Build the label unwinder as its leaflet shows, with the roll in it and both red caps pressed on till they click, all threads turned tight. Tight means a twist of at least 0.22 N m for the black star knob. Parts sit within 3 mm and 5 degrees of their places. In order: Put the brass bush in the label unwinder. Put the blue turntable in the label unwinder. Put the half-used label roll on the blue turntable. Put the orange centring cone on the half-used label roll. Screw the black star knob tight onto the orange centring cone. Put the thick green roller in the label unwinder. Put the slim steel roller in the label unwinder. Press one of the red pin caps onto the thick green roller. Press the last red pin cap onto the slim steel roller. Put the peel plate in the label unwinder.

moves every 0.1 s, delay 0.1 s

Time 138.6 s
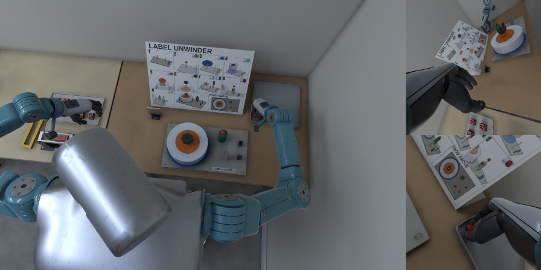C571 R559763367500600500472500596008t515530625i515563626m507543575e570708274 L396717345500600500419500441043t515482624i521424626m504425626e319665287

Rt500503500
Rt500509497i501490497m500500498
Rt502517493i503483493m500500497
Rt502524490i504477490m500500497
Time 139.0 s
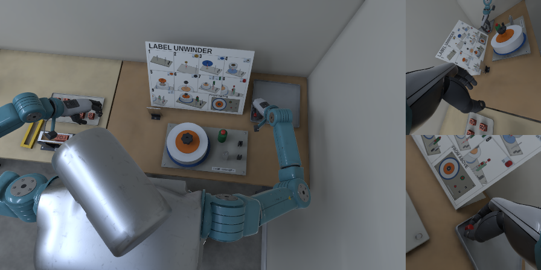C571 R559763367500600500472500596004t515533624i516560625m507543573e570708274 L396717345500600500419500441043t515482624i521424626m504425626e319665287

R500498500t503524491m500500497
R500490500500498500500t503524491i504478491m500500497
R499479499500496500500i503477490m500500497
R494467495500491500500m500500497
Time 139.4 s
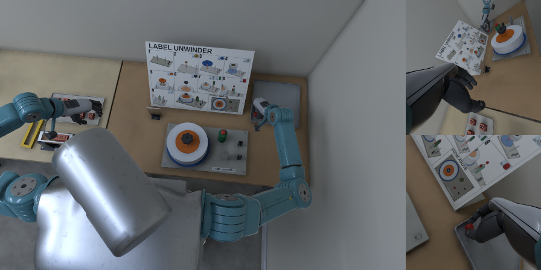C571 R559758367500600500469500595000t511539623i529555624m507544569e571706274 L396717345500600500419500441043t515482624i521424626m504425626e319665287

R488459490500486500500t506519492i490483492m500500497
R480460482500483500500t509518493i493481491m500500497
R475465476500482500500i497478490m500500497
R471471470499481501500t511520492i502478489m500500497
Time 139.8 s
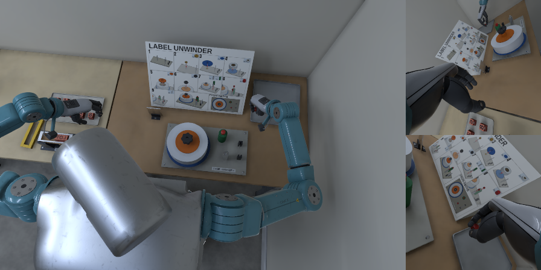C571 R551742360501600501449500586000t510547620i520547622m507544566e577699270 L396717345500600500419500441043t515482624i521424626m504425626e319665287

R469477466499481501500i500487493m500501498
R469483464499482501500t506491505i497510505m500500510
R480492475499489500500t506494505i497508505
Ri498505503
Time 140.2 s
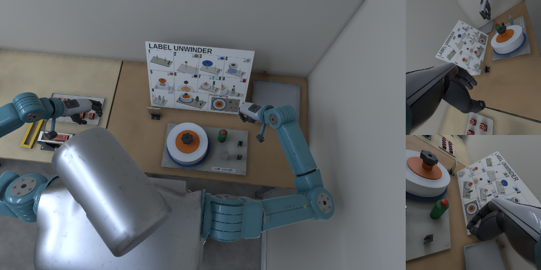C571 R540734348501600501431500572000t510544621i518550624m507543569e580694266 L396717345500600500419500441043t515482624i521424626m504425626e319665287

Rt504501501i499498500
R500500500500500500500t502510497i501489496m500500499
Rt503520492i503480491m500500497
R500500500t503517493i503483493
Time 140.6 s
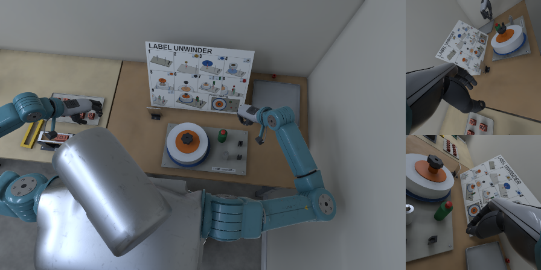C571 R540734347501600500430500571000t514542624i517552625m507544574e581693265 L396717345500600500419500441043t515482624i521424626m504425626e319665287

Rt502508497i501493497m500500497
R502499501499502501500t502504498i500496498
R506497503499505501500t501495500i499503500m499500500
R513496506498509502500t500485500i498514501m500500503
